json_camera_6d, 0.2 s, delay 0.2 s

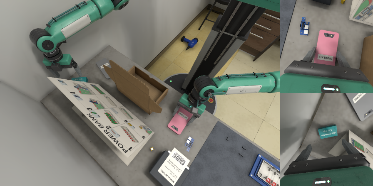R -365 -93 706, 3 52 85, 100 -4 -1, 106. L 210 125 688, -25 72 64, -79 -54 29, 72. Base. Camera 697, -3 -43 -90
{"right": {"position": [-0.365, -0.093, 0.706], "rotation": [-0.029, -0.851, 0.524, 0.999, -0.040, -0.010], "gripper": 0.106}, "left": {"position": [0.210, 0.125, 0.688], "rotation": [-0.557, 0.436, -0.706, -0.791, -0.536, 0.293], "gripper": 0.072}, "base": [0.000, 0.000, 0.000]}

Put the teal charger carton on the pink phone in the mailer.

{"right": {"position": [-0.360, -0.090, 0.732], "rotation": [-0.049, -0.851, 0.524, 0.998, -0.060, -0.003], "gripper": 0.106}, "left": {"position": [0.210, 0.125, 0.688], "rotation": [-0.557, 0.436, -0.706, -0.792, -0.536, 0.294], "gripper": 0.068}, "base": [0.000, 0.000, 0.000]}
